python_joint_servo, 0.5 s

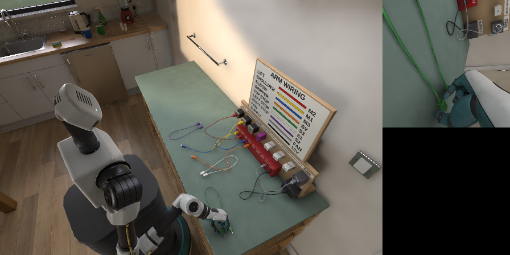R joints -23 14 126 -31 -75 13, 287 -397 15, -15 -57 -81, 97 -25 0, 15, tips 15 26 124, 15 68 125, 6 43 74, -10 41 66, -21 39 59. Torso joints 350. Base. Camera 27 -596 1039, 40 57 -72, 78 -62 -6
arm.servo_j([-0.397, 0.242, 2.194, -0.540, -1.313, 0.218])
arm.gripper.move(0.015)
arm.move_thumb(0.015, 0.026, 0.124)
arm.move_index(0.015, 0.068, 0.125)
arm.move_middle(0.006, 0.043, 0.074)
arm.move_ring(-0.010, 0.041, 0.066)
arm.move_little(-0.021, 0.039, 0.059)
torso.move(0.350)
base.move(0.000, 0.000, 0.000)

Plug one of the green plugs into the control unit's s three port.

arm.servo_j([-0.400, 0.246, 2.194, -0.539, -1.312, 0.223])
arm.gripper.move(0.007)
arm.move_thumb(0.015, 0.031, 0.124)
arm.move_index(0.015, 0.063, 0.125)
arm.move_middle(0.006, 0.043, 0.073)
arm.move_little(-0.021, 0.038, 0.059)
